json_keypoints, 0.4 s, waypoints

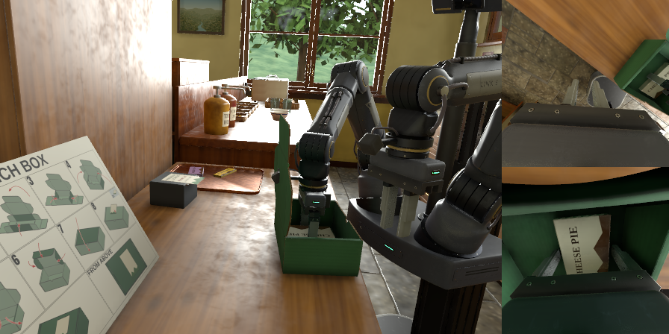R 455 82 19, 0 -1 -100, -29 -96 1, 100. L 460 385 177, -1 0 -100, 13 -99 0, 26. Base. Camera 881 853 419, -31 -91 -26, -95 31 5
{"right": {"points": [455.2, 82.5, 139.1, 472.4, 139.1, 18.7, 437.2, 24.7, 19.4]}, "left": {"points": [461.4, 385.6, 296.7, 463.5, 362.5, 176.7, 457.4, 408.1, 176.6]}, "base": [0.0, 0.0, 0.000]}

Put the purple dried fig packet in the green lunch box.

{"right": {"points": [454.7, 81.2, 169.4, 472.0, 137.8, 49.0, 436.8, 23.4, 49.7]}, "left": {"points": [461.6, 385.5, 296.4, 463.7, 362.6, 176.4, 457.6, 408.2, 176.5]}, "base": [0.1, -0.1, 0.000]}
